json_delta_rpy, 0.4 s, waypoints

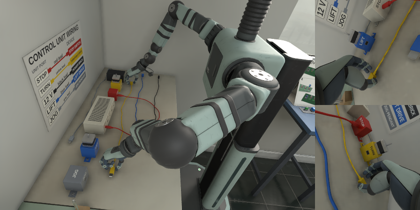R 487 -383 20, 8 -17 -98, 95 32 3, 25, tips 13 21 104, 20 58 105, 5 58 105, -8 33 56. L 461 235 16, 6 20 -98, -99 11 -4, 25, tips 12 -21 104, 20 -58 105, 6 -58 105, -8 -33 55. Base. Camera 339 646 660, -3 -79 -61, -99 -5 11

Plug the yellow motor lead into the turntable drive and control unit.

{"right": {"position": {"x": -0.1, "y": -0.8, "z": -7.9}, "rotation": {"roll": 0.1, "pitch": -0.1, "yaw": 0.0}, "thumb": {"thumb_x": 0.0, "thumb_y": 1.0, "thumb_z": 0.0}, "index": {"index_x": 0.0, "index_y": 0.5, "index_z": -0.4}, "middle": {"middle_x": 0.0, "middle_y": 0.1, "middle_z": 0.0}, "ring": {"ring_x": 0.0, "ring_y": 0.0, "ring_z": 0.1}}, "left": {"position": {"x": -0.8, "y": 1.0, "z": -5.4}, "rotation": {"roll": -0.1, "pitch": -0.2, "yaw": 0.0}, "thumb": {"thumb_x": -0.3, "thumb_y": 0.6, "thumb_z": 0.1}, "index": {"index_x": 0.0, "index_y": 1.1, "index_z": 0.0}, "middle": {"middle_x": 0.0, "middle_y": 0.1, "middle_z": 0.0}, "ring": {"ring_x": 0.0, "ring_y": 0.2, "ring_z": 0.4}}, "base": {"forward": 0.1, "left": 0.0, "turn_left": 0.0}}
